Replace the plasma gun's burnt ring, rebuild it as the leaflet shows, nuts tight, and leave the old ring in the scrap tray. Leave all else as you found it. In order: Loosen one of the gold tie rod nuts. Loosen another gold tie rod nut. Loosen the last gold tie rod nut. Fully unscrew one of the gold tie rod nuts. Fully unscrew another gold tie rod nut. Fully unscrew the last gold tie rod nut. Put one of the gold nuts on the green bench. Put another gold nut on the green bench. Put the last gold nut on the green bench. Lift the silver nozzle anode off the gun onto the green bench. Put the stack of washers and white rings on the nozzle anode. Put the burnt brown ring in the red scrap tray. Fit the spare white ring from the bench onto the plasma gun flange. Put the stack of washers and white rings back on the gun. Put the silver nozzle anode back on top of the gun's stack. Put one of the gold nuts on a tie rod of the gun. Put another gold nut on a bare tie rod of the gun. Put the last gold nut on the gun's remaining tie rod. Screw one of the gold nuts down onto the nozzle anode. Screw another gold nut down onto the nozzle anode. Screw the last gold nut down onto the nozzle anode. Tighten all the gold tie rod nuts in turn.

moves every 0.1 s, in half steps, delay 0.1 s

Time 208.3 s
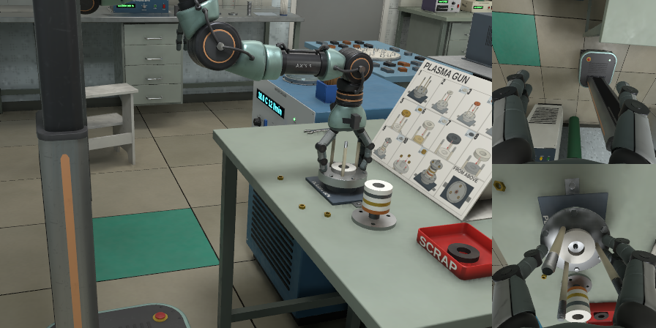C522 R563621560501600500595499533080t500452645i512549646m488548646e487553537 L459583680500600500534500406126t500575645i512426647m488426647e382545682

R501408498t500523497i500482499m500482499
R501404498t500493500i500503500m500503500
R501424498t500485501
R500456500
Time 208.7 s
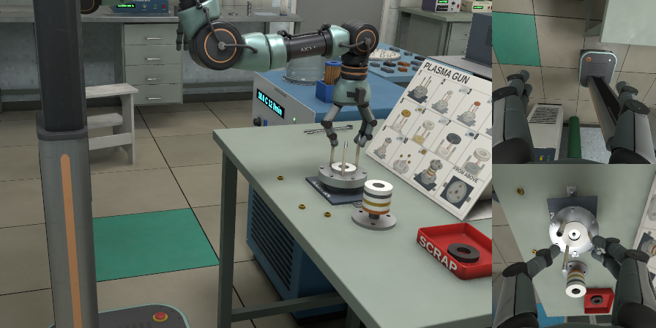C522 R564606560501600501595499533048t500470644i512535646m488535646e488552535 L459583680500600500534500406126t500575645i512426647m488426647e382545682

R500482500
hold
hold
R498498499
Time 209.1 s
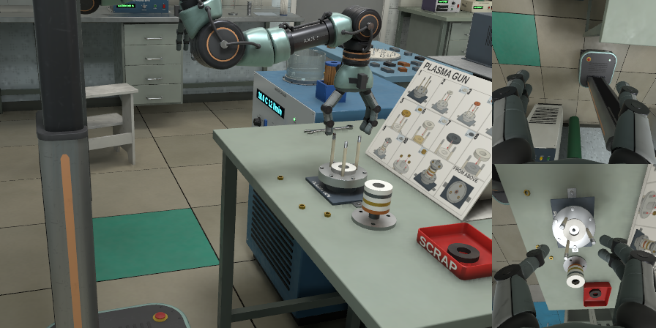C522 R564600560500600500595500532076t500453645i512546646m488546646e489552535 L459583680500600500534500406126t500575645i512426647m488426647e382545682

R498498499500498500500
hold
R498498499500500500500
hold
hold
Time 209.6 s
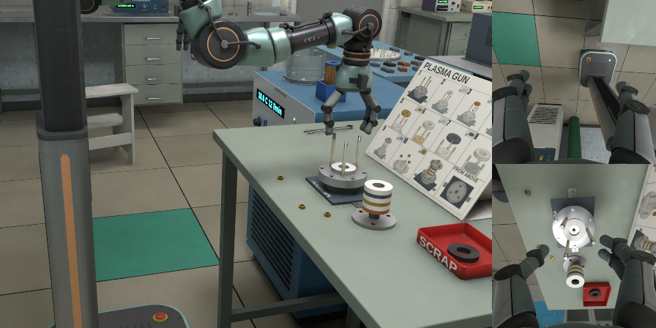C522 R564600560500600500594500533076t500453645i512546646m488546646e489552535 L459583680500600500534500406126t500575645i512426647m488426647e382545682

R502498483
R510498462
R520500432
R528500407
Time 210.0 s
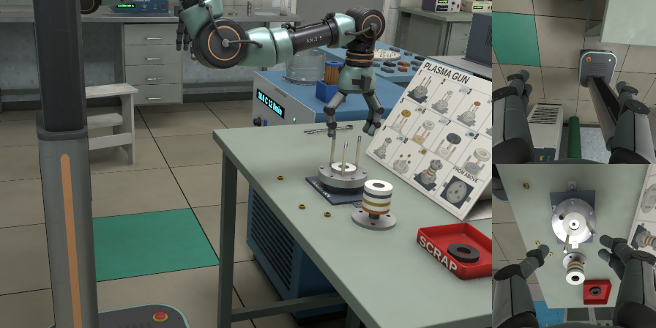C522 R566600553500600500594500533076t500453645i512546646m488546646e491550528 L459583681500600500534500406126t500575645i512426647m488426647e382545682

R530500392
R532500393
R530500403
R523506420
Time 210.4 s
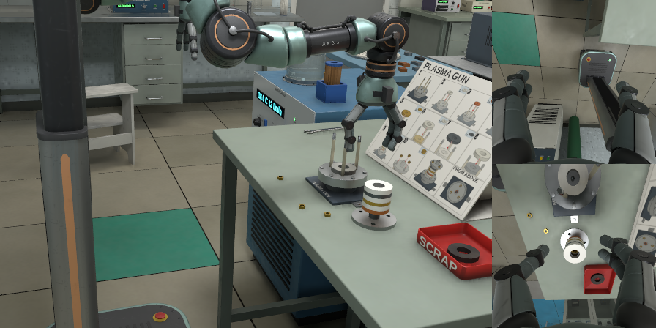C522 R573601532500600500594500533076t500453645i512546646m488546646e495546516 L459583680500600500534500406126t500575645i512426647m488426647e382545682

R516528445
R509546469
R501548489
R497538496
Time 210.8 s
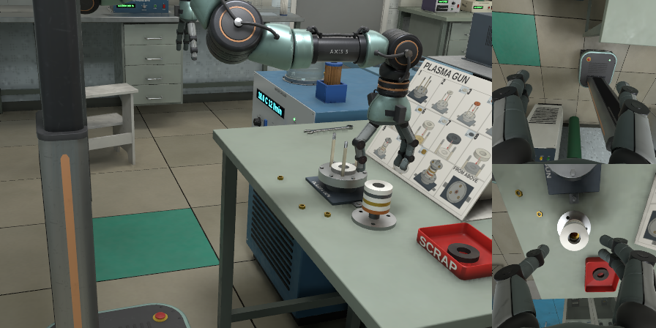C522 R576609522499600501594500533076t500453645i512546646m488546646e498542512 L459583680500600500534500406126t500575645i512426647m488426647e382545682

R496522500
R497506501
hold
hold
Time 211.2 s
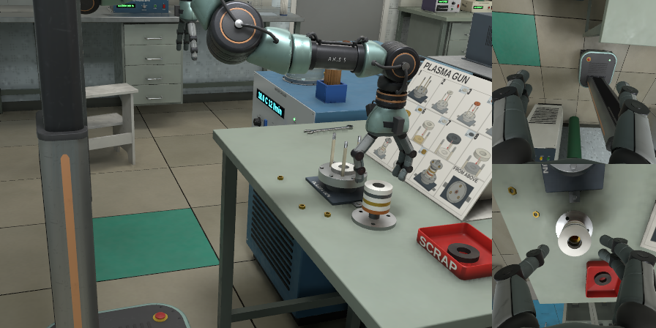C522 R576612522500600500594500533076t500453645i512546646m488546646e498543513 L459583680500600500534500406126t500575645i512426647m488426647e382545682

hold
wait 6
R498514499
R497532501
R499548502
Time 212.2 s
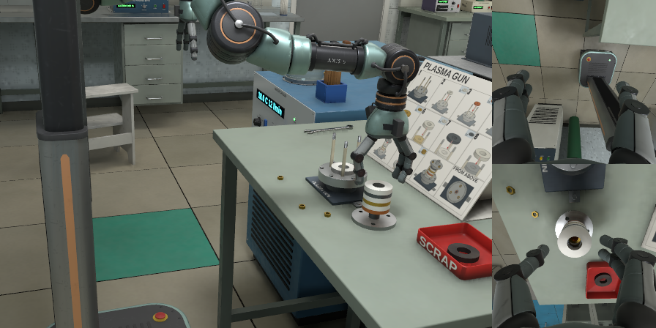C522 R576616522500600501594500533076t500453645i512546646m488546646e498543514 L459583680500600500534500406126t500575645i512426647m488426647e382545682

R500554500
R497552501
R498542499
R498530499
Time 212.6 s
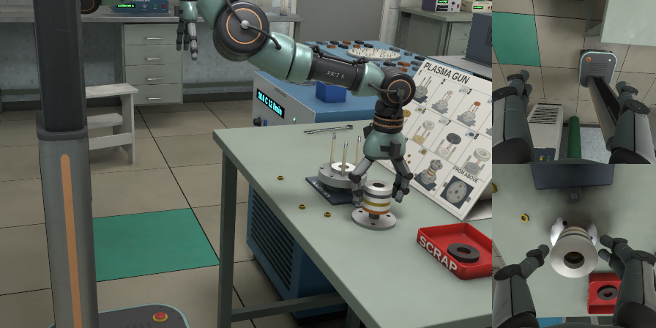C522 R576627522500600500594500533076t500453645i512546646m488546646e501543519 L459583680500600500534500406126t500575645i512426647m488426647e382545682

R497518501
hold
hold
hold
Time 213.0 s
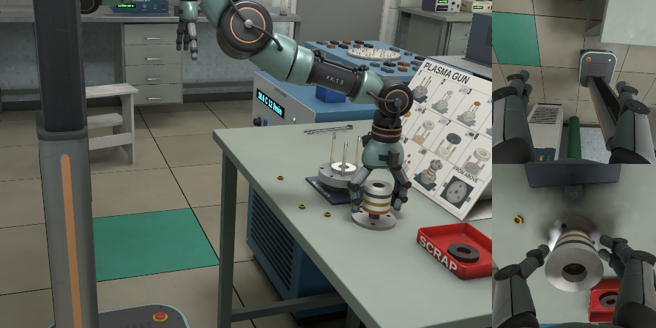C522 R576630522500600500594500533076t500453645i512546646m488546646e502542521 L459583680500600500534500406126t500575645i512426647m488426647e382545682

Rt500504500i500496500m500495500
Rt500505500i500495500
R498498499t500505500i500495500m500494500
Rt500505500i500495500m500495500
R498498499t500505500i500495500m500495500
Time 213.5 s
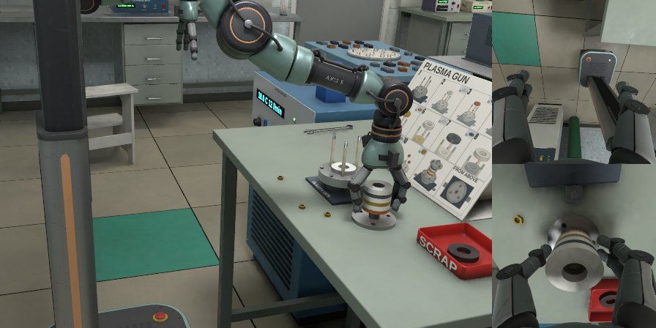C522 R576630522500600500594500533067t500457645i512542646m488541646e502542520 L459583680500600500534500406126t500575645i512426647m488426647e382545682

Rt500505500i500495500m500495500
Rt500505500i500495500m500495500
Rt500505500i500495500m500495500
Rt500505500i500495500m500495500
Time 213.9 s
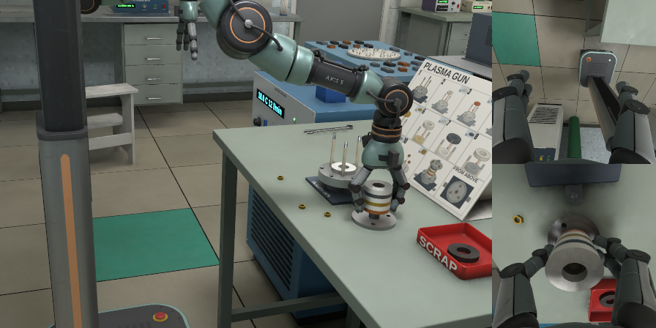C522 R576630522500600500594500533055t500463645i512536646m488535646e502542520 L459583680500600500534500406126t500575645i512426647m488426647e382545682

Rt500499500i500495500m500500501
Rt500501500i500499500m500499500
Rt500509498i500494499m500493499
Rt500519496i500488498m500487498
Rt500524493i500483496m500483496
Rt500522494
Rt500523494i500482496m500482496
hold
R498492499
R498488499
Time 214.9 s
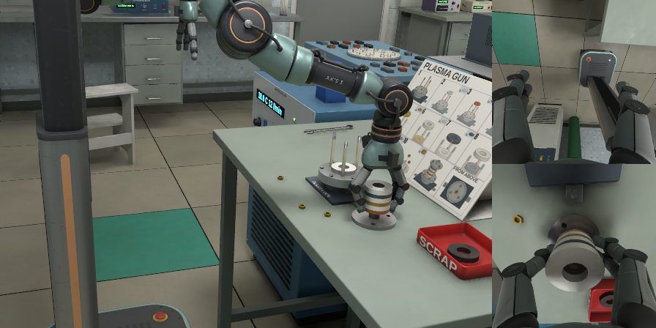C522 R576630522500600500594500533050t500466645i512533646m488533646e502542520 L459583680500600500534500406126t500575645i512426647m488426647e382545682

R500482500
R500474500
R497470501
R497468501
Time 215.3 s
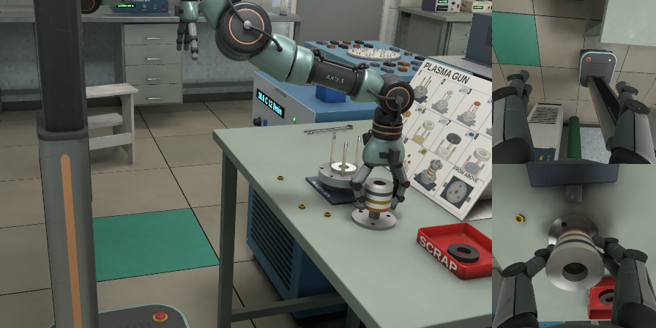C522 R576627522500600500594500533050t500466645i512533646m488533646e500543519 L460583680499600500534500406126t500575645i512426647m488426647e382545682

R497478501
R497488501
hold
hold
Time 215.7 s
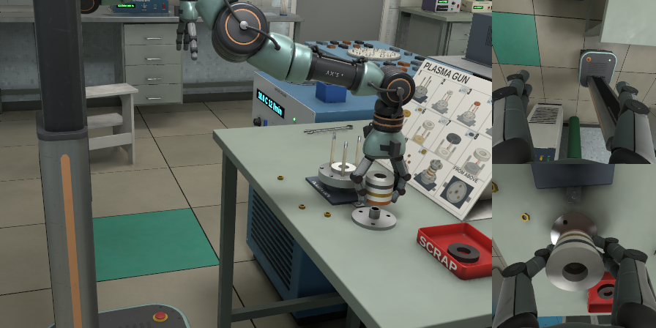C522 R576624522500600500594500533050t500466645i512533646m488533646e500543518 L459583680500600500534500406126t500575645i512426647m488426647e382545682

hold
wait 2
R499492502
hold
hold
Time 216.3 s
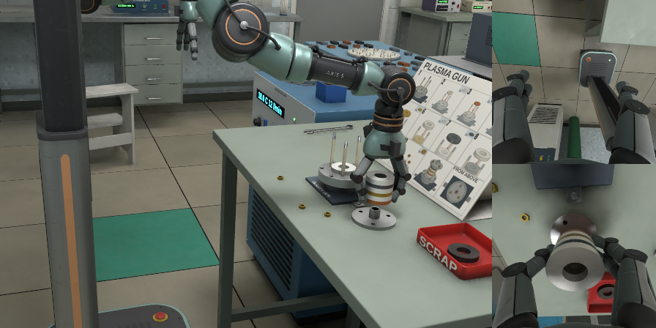C522 R576624522500600500594500533050t500466645i512533646m488533646e500543518 L459583680500600500534500406126t500575645i512426647m488426647e382545682

hold
R496476500
R496454500
R498426499
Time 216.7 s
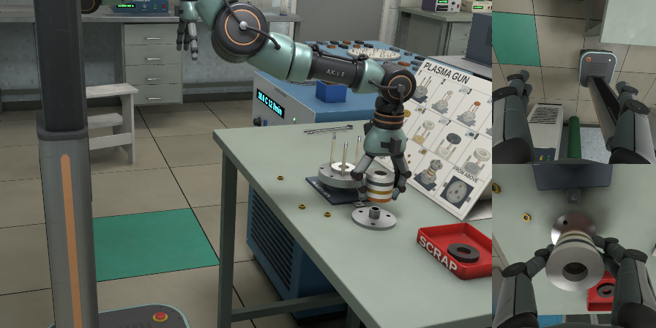C522 R576622522500600500594500533050t500466645i512533646m488533646e499543517 L460583680499600500534500406126t500575645i512426647m488426647e382545682

R496408503
R493412514
R489428526
R483450545
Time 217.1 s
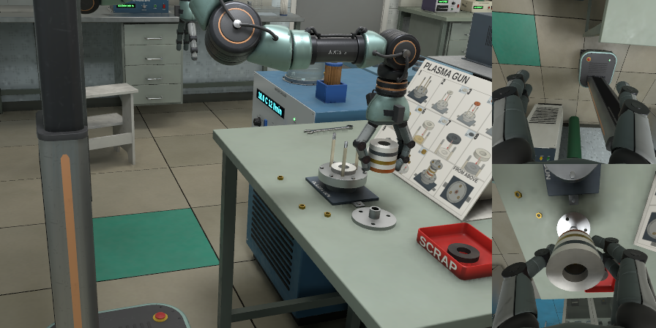C522 R575605524500600500594500533050t500466645i512533646m488533646e497543512 L459583680499600500534500406126t500575645i512426647m488426647e382545682

R478466563
R469482585
R464488600
R461494608
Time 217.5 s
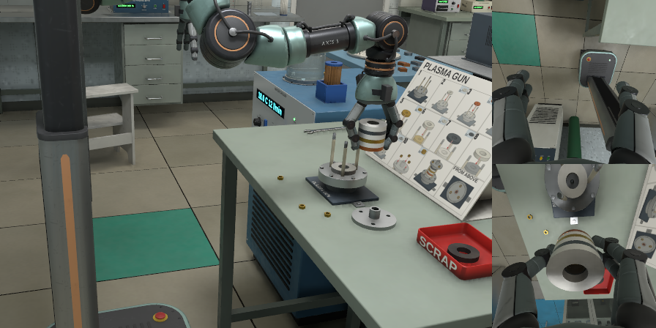C522 R570600542500600500594500533050t500466645i512533646m488533646e493548521 L460583680499600500534500406126t500575645i512426647m488426647e382545682

R466494601
R473494578
R482492551
R489494522
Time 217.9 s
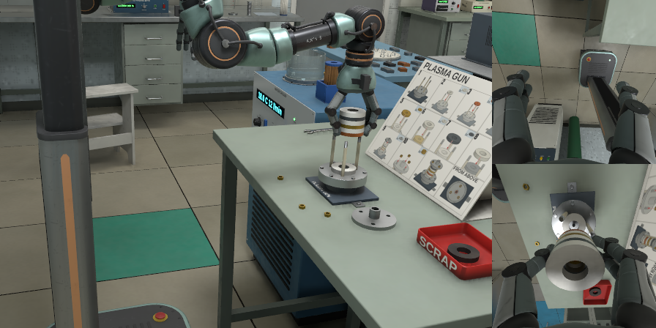C522 R564600559500600500594500533050t500466645i512533646m488533646e490551532 L459583681500600500534500406126t500575645i512426647m488426647e382545682

hold
hold
R498494499
hold
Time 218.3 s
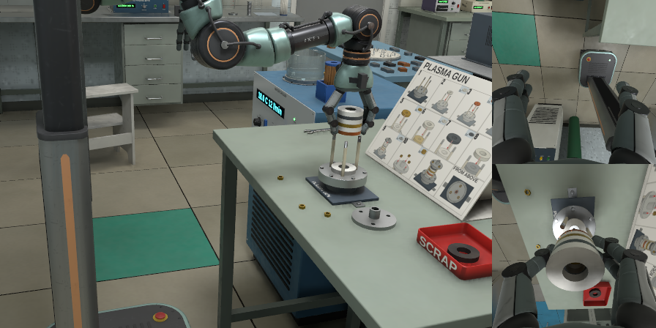C522 R564600560500600500594500533050t500466645i512533646m488533646e489552535 L459583680500600500534500406126t500575645i512426647m488426647e382545682

hold
hold
hold
hold
R496502498
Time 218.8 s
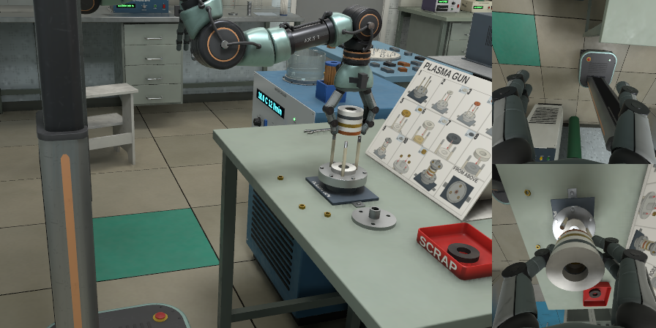C522 R564600560500600500594500533050t500466645i512533646m488533646e489552535 L459583680500600500534500406126t500575645i512426647m488426647e382545682

R496508498
R496512498501500498500
R498510499
R496512498
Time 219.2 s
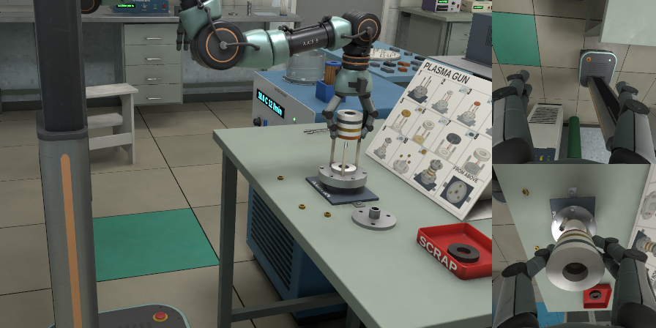C522 R564603560500600501594499533050t500466645i512533646m488533646e488552535 L459583680500600500534500406126t500575645i512426647m488426647e382545682

R497510501
R497508501
R498504499
R498500499
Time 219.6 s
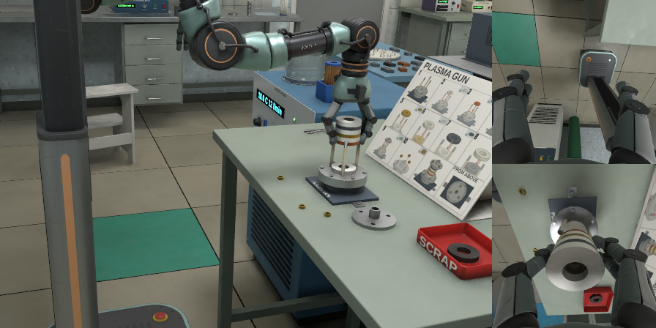C522 R564606560500600501594499533050t500466645i512533646m488533646e488552535 L459583680500600500534500406126t500575645i512426647m488426647e382545682

R498498499
hold
R496496498
hold
R496496498
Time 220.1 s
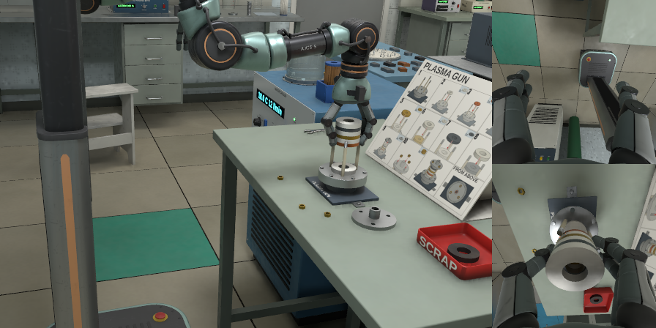C522 R564607560501600501594499533050t500466645i512533646m488533646e487552535 L459583680500600500534500406126t500575645i512426647m488426647e382545682

hold
hold
R496498498
hold
hold
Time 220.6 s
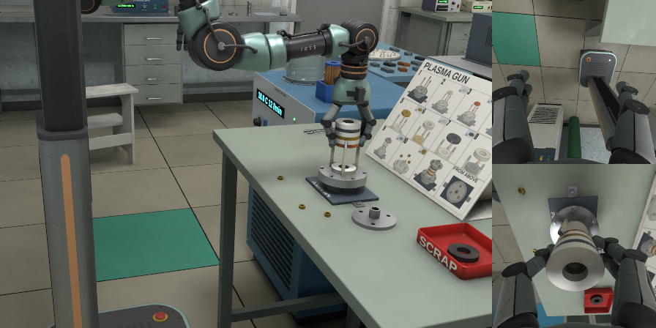C522 R563608560500600501594499533050t500466645i512533646m488533646e487553535 L459583680500600500534500406126t500575645i512426647m488426647e382545682

hold
R497502501
R497512501
R498518499
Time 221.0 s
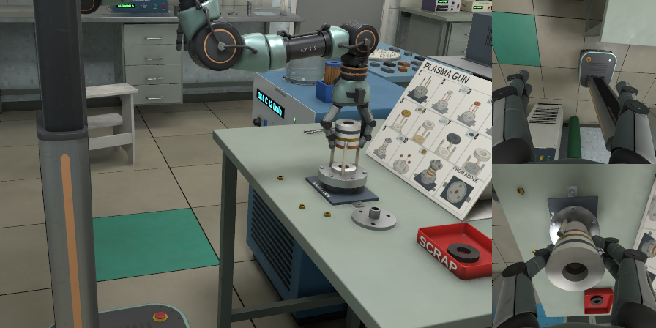C522 R563609560500600501594499533050t500466645i512533646m488533646e487553535 L459583680500600500534500406126t500575645i512426647m488426647e382545682

R498520499
R498518499
R496518498
R498520499
